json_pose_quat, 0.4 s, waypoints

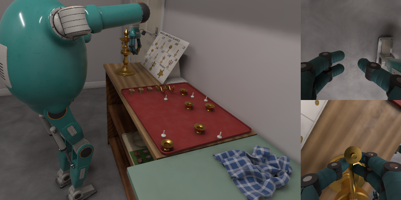R 494 -63 983, -9 -24 -97, -97 -19 14, 3, tips 0 -11 146, 12 10 146, -12 9 147. L 130 330 427, 1 0 -100, 0 -100 0, 20, tips 0 19 146, 12 -18 147, -12 -18 147. Base. Camera -338 -1010 1314, 64 60 -48, 71 -70 8
{"right": {"position": [0.494, -0.063, 0.983], "rotation": [0.122, 0.770, -0.625, 0.041], "gripper": 0.003, "thumb": [0.000, -0.011, 0.146], "index": [0.012, 0.010, 0.146], "middle": [-0.012, 0.009, 0.147]}, "left": {"position": [0.130, 0.330, 0.427], "rotation": [0.002, -1.000, -0.001, -0.006], "gripper": 0.020, "thumb": [0.000, 0.019, 0.146], "index": [0.012, -0.018, 0.147], "middle": [-0.012, -0.018, 0.147]}, "base": [0.000, 0.000, 0.000]}

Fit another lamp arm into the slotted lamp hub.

{"right": {"position": [0.494, -0.063, 0.982], "rotation": [0.123, 0.770, -0.625, 0.041], "gripper": 0.013, "thumb": [0.000, -0.016, 0.146], "index": [0.012, 0.016, 0.147], "middle": [-0.012, 0.015, 0.147]}, "left": {"thumb": [0.000, 0.019, 0.145]}}
